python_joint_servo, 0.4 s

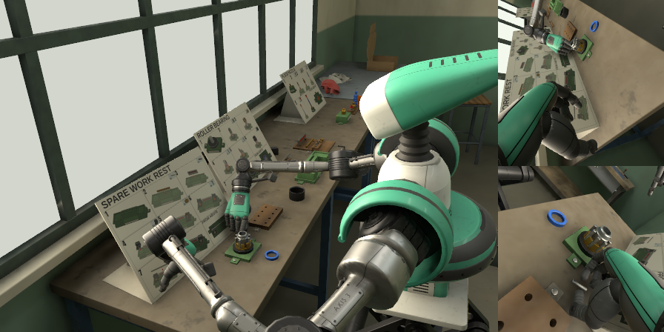R joints 60 31 -53 66 96 -86 -82, 522 -129 -1, -2 5 -100, -28 96 5, 8, tips 18 31 106, 18 63 108, 6 44 74, -10 40 66, -21 39 60. L joints 52 74 -41 107 103 -66 -73, 496 283 147, 42 6 -91, -2 100 6, 39, tips 15 -10 125, 15 -83 126, 6 -44 74, -10 -40 66, -22 -39 59. Torso joints 274. Base. Camera -14 896 782, 40 -81 -42, -90 -43 -3
right.servo_j([1.044, 0.537, -0.926, 1.153, 1.669, -1.501, -1.434])
right.gripper.move(0.008)
right.move_thumb(0.018, 0.031, 0.106)
right.move_index(0.018, 0.063, 0.108)
right.move_middle(0.006, 0.044, 0.074)
right.move_ring(-0.010, 0.040, 0.066)
right.move_little(-0.021, 0.039, 0.060)
left.servo_j([0.914, 1.288, -0.710, 1.862, 1.794, -1.145, -1.282])
left.gripper.move(0.039)
left.move_thumb(0.015, -0.010, 0.125)
left.move_index(0.015, -0.083, 0.126)
left.move_middle(0.006, -0.044, 0.074)
left.move_ring(-0.010, -0.040, 0.066)
left.move_little(-0.022, -0.039, 0.059)
torso.move(0.274)
base.move(0.000, 0.000, 0.000)

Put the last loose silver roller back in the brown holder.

right.servo_j([1.041, 0.536, -0.927, 1.151, 1.668, -1.499, -1.438])
right.move_thumb(0.018, 0.030, 0.106)
right.move_index(0.018, 0.063, 0.107)
right.move_ring(-0.010, 0.040, 0.067)
right.move_little(-0.021, 0.039, 0.059)
left.move_index(0.015, -0.084, 0.126)
left.move_little(-0.021, -0.040, 0.059)
